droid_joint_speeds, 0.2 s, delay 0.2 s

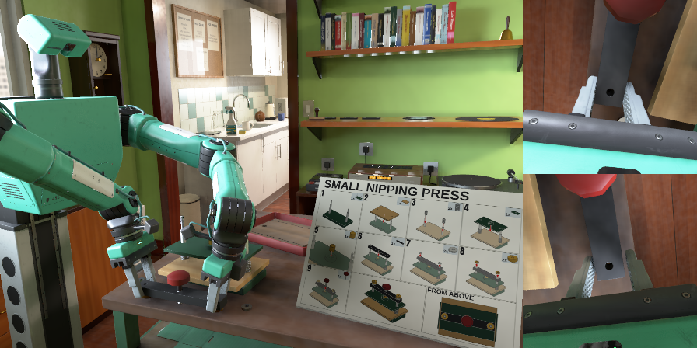R joints 103 26 -128 127 61 -60 -76, 456 -97 26, 26 3 -96, 11 -99 0, 42. L joints 78 -3 -91 50 -86 90 -121, 645 -76 25, -26 -2 -97, -11 99 1, 34. Torso joints 685. Base. Camera 1148 -758 483, -48 85 -21, 88 48 -3

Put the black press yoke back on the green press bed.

[0.04, 0.01, 0.01, 0.02, 0.04, -0.01, -0.02, 0.77, 0.02, 0.01, 0.01, 0.02, 0.01, 0.02, 0.01, 0.77, 0.001, 0.000, 0.000, 0.00]
